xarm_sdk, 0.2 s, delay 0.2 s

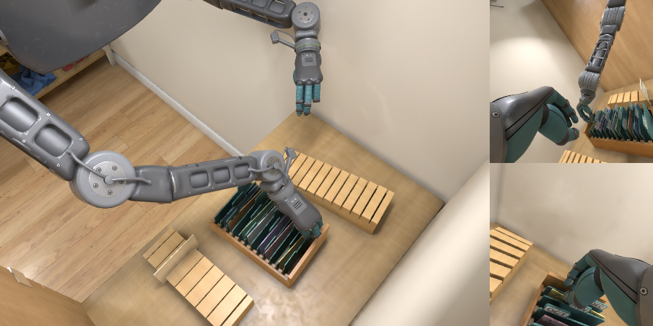R 511 107 136, 12 4 -99, 99 -5 12, 9, tips 15 35 124, 24 59 125, 6 59 125, -10 40 65. L 331 287 292, 35 -37 -86, -60 62 -51, 8, tips 15 -35 124, 24 -58 125, 6 -58 125, -10 -40 66. Base. Camera 693 -222 1063, -40 33 -86, 71 70 -7
right.set_servo_cartesian([510.8, 107.0, 135.8, 173.1, -2.5, 87.4])
right.set_gripper_position(78)
right.move_thumb(15.0, 35.0, 124.2)
right.move_index(23.7, 58.8, 125.2)
right.move_middle(6.2, 58.7, 125.2)
right.move_ring(-9.9, 40.2, 65.1)
left.set_servo_cartesian([331.2, 287.4, 292.4, -149.4, -0.6, -136.0])
left.set_gripper_position(72)
left.move_thumb(14.8, -35.3, 124.1)
left.move_index(23.9, -58.3, 125.0)
left.move_middle(6.4, -58.5, 125.0)
left.move_ring(-9.8, -39.9, 65.7)
base.move(0.0, 0.0, 0.0)

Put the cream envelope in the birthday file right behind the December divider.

right.set_servo_cartesian([465.5, 42.3, 165.0, 173.1, -2.5, 87.4])
right.set_gripper_position(81)
right.move_thumb(15.0, 34.6, 124.3)
right.move_index(24.4, 58.0, 125.2)
right.move_middle(6.5, 58.1, 125.3)
right.move_ring(-9.9, 40.2, 66.1)
left.set_servo_cartesian([331.2, 287.2, 292.6, -149.4, -0.6, -136.0])
left.move_thumb(14.8, -35.1, 124.1)
left.move_index(23.8, -58.0, 124.9)
left.move_middle(6.4, -58.0, 124.9)
left.move_ring(-9.8, -39.9, 65.8)
base.move(-0.2, 0.0, 0.0)
